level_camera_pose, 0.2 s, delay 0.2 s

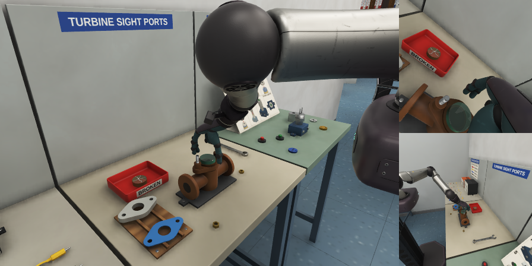R 19 379 692, 0 100 0, -73 0 69, 84, tips 15 -3 125, 24 96 126, 7 97 125, -10 41 65, -21 39 59. Base. Camera 505, -1 40 92, 100 1 0
R505595423500600500427500569084t500500500i500500500m500500500r500500500l500500500 B500500500

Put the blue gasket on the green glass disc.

R501584417500600500427500569084
